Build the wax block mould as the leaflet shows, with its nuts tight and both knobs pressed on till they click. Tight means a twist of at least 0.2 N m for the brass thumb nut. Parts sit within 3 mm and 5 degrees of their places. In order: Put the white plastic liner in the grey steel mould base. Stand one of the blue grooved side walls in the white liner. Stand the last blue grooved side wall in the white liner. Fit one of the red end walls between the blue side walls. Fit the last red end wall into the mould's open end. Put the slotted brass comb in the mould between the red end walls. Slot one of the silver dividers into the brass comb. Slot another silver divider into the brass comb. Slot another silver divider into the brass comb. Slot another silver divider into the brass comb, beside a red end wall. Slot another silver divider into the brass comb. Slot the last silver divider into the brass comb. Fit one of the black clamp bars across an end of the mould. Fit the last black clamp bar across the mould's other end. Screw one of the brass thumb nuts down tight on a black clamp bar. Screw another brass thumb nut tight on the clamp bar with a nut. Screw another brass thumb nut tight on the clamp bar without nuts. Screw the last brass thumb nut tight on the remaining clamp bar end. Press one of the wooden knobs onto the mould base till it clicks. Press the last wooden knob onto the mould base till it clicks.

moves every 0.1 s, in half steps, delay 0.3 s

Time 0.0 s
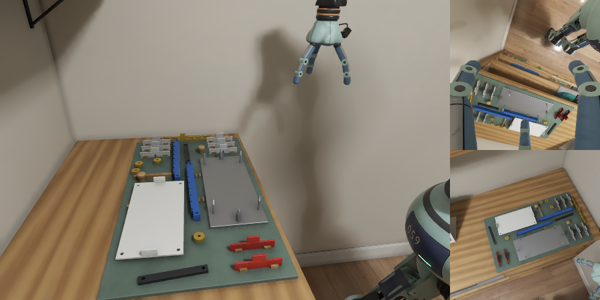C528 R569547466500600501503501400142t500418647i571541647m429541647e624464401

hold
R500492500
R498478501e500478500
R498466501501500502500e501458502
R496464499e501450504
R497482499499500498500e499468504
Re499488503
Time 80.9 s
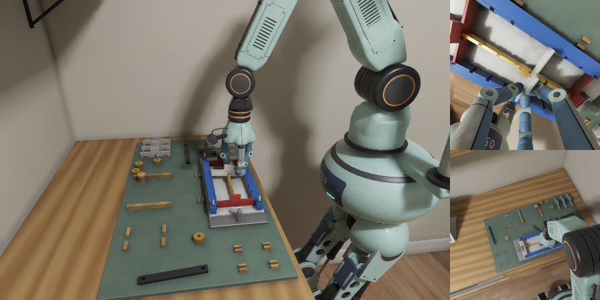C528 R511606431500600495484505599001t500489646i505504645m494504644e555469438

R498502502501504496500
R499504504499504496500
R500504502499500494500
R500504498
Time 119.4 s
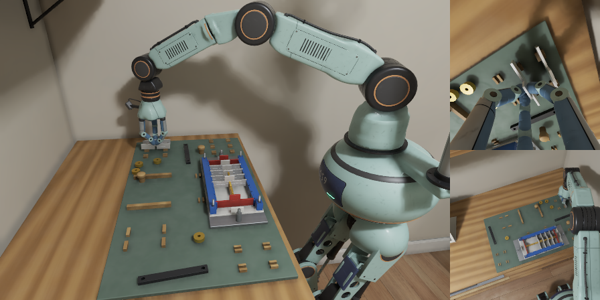C528 R442607478499600501578500563000t500494645i509506646m494503645e521512460

R541462461500444500500
R556478446500424500500
R567492436500408500500
R572498433500402502500
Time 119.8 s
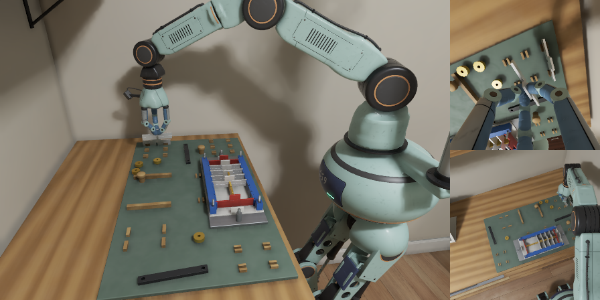C528 R448595473498600501559500581000t500494646i509506646m494503645e528499456

R572500433500402502500
R572500431502400502500
R570500433502400502500m525486480
R570498433502402502500
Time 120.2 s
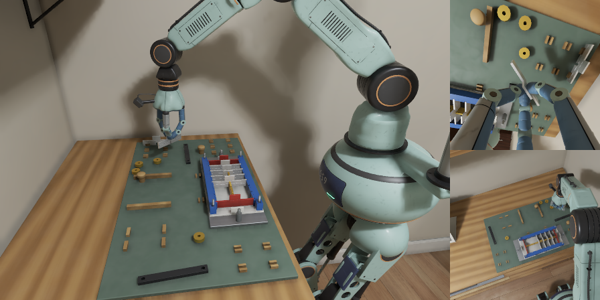C528 R461594460496600501500499600000t500494646i509506646m494503645e535487451

R572500433504402501500
R572500431504400501500
R572500431504400501500
R570500433504402501500
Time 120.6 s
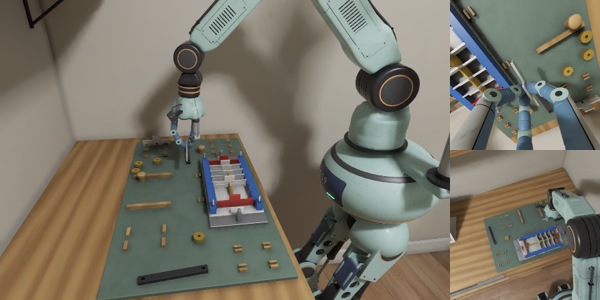C528 R479594443493600500425495566000t500494646i509506646m494503645e548474442

R572500433505400503500
R569500435505404503500
R567504436507408503500
R555512448507424503500
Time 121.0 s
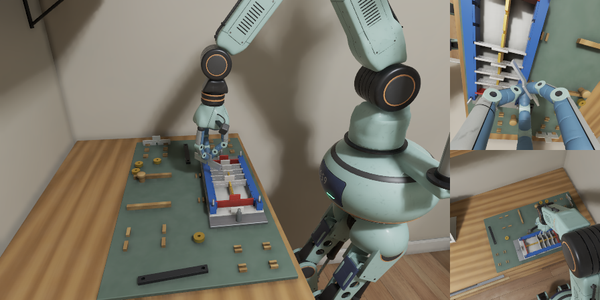C528 R492595430492600500400492505000t500494646i509505646m494503645e555469437

R539520462504444501500
R520522480502470500500
R507518495500490498500
R502510500
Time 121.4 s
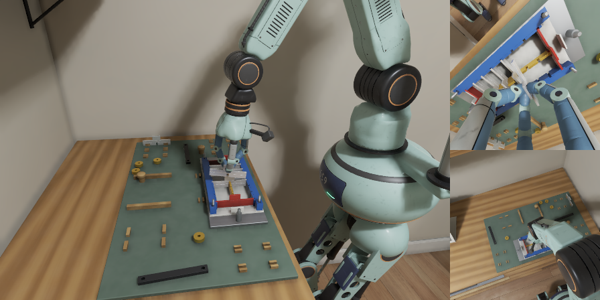C528 R506596417489599499417490445000t500494646i509505646m494503645e562465432

hold
R500500500
hold
R498500500498500500500
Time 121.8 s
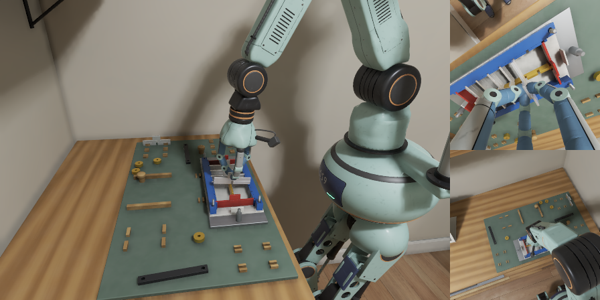C528 R507600415490599498423491437000t500494646i509505646m494503645e561466431

R498502502494498501500
R497504507490494502500
R495506507493494504500
R497508505496498503500
R500506498
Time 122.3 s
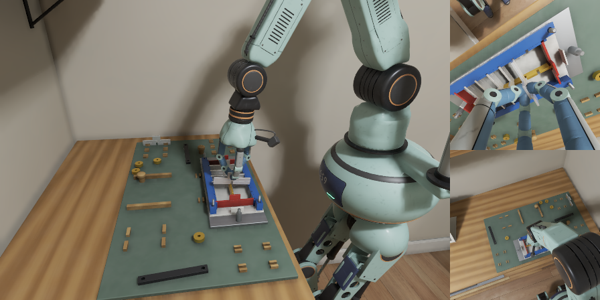C528 R507600416490599495423489437000t500494646i509505646m494503645e561466432

R501504494
R503502493
R501502494
R500502498500500498500
